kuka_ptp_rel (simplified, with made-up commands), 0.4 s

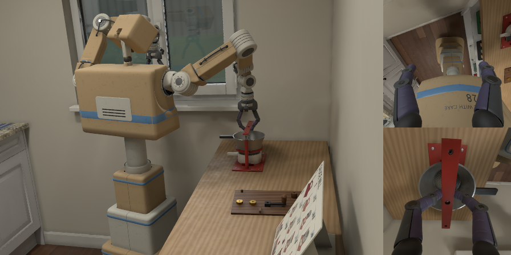R joints -22 128 1 122 -45 14 33, 309 -449 188, 9 4 -100, -25 97 1, 20, tips 0 -17 145, 0 20 146. L joints 151 -2 -103 92 -71 60 -83, 280 38 422, 0 0 -100, 0 -100 0, 126, tips 0 75 146, 0 -74 147. Torso joints 559. Base. Camera -1491 -1181 783, 83 48 -29, 48 -87 -7

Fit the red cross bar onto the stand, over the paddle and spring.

R: PTP_REL {A1 -0.99, A2 -0.37, A3 0.07, A4 0.22, A5 0.45, A6 -1.09, A7 0.08}
R: GRIP(4.7)
L: PTP_REL {A1 0.03, A2 0.06, A3 0.14, A4 0.13, A5 -0.02, A6 -0.03, A7 0.14}
